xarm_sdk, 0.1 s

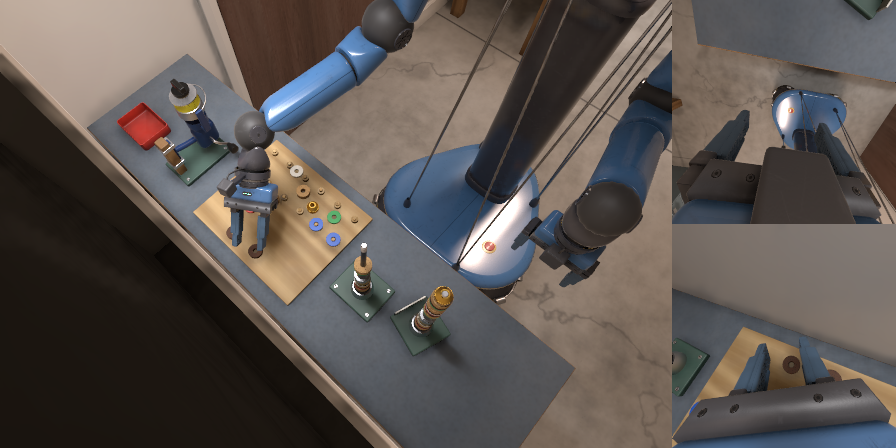R 685 -209 84, 62 41 -67, 54 -84 -1, 42. L 338 240 125, 0 0 -100, 0 -100 0, 94. Base. Camera 759 162 892, -25 -30 -92, -70 72 -5
right.set_servo_cartesian([685.2, -209.1, 84.2, -179.6, -48.1, 32.5])
right.set_gripper_position(381)
left.set_servo_cartesian([338.2, 239.8, 125.3, -180.0, 0.0, 0.0])
left.set_gripper_position(850)
base.move(0.0, 0.0, 0.0)

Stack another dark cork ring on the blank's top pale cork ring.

right.set_servo_cartesian([686.6, -212.2, 57.9, -180.1, -47.9, 32.2])
left.set_servo_cartesian([337.9, 239.9, 125.4, -180.0, 0.0, 0.0])
base.move(0.1, 0.2, 0.0)
